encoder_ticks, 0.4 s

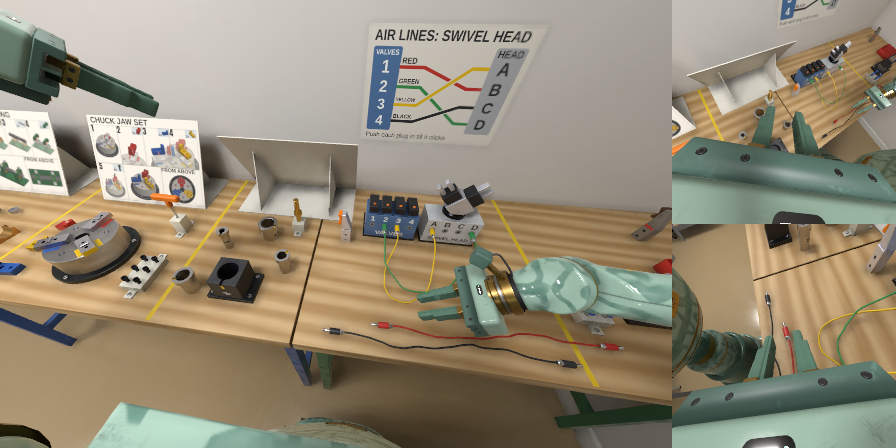R joints 99 64 -125 126 -72 29 -62, 347 -135 1003, 3 75 -67, 100 -5 -1, 25. L joints 128 84 -87 115 -91 86 -29, 427 328 1332, 58 -49 -65, -65 -76 -1, 26. Torso joints 396. Base. Camera 127 12 1435, 70 10 -71, 14 -99 0
3178,2778,630,3483,1234,2372,1340,25,3503,3009,1062,3354,1012,3023,1714,26,396,0,0,2048

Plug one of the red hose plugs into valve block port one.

3064,2722,654,3416,1261,2334,1257,25,3503,3010,1062,3354,1013,3022,1714,25,396,0,0,2048
